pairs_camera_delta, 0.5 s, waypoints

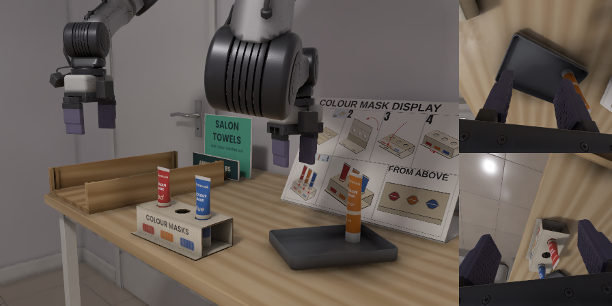R -288 -58 924, 0 99 17, 34 -16 93, 94. L 125 11 851, 0 99 17, 87 -8 48, 51. Base. Camera 322, 0 -99 -17

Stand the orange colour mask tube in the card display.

R: position x=+0 y=+0 z=+0 | L: position x=+125 y=+4 z=-25 rotation rx=+0.1 ry=+8.2 rz=+0.8 grip=+3
